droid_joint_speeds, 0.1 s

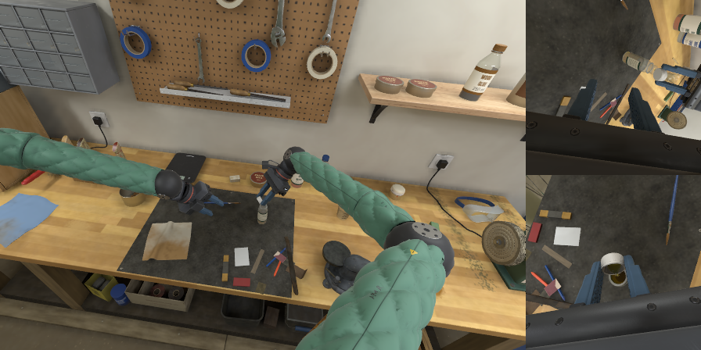R joints 76 44 -92 76 119 -77 84, 853 -259 141, -29 50 -82, 86 50 0, 30. L joints 86 29 -110 107 56 -33 125, 760 -97 160, 33 -57 -76, 38 -65 65, 46. Torso joints 913. Camera 181 -298 850, 75 5 -66, 12 -99 7

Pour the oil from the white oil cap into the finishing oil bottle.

[-0.17, -0.05, 0.18, -0.27, 0.39, -0.23, -0.25, 0.77, -0.15, -0.05, 0.16, -0.11, -0.18, 0.13, 0.06, 0.59, 0.000]
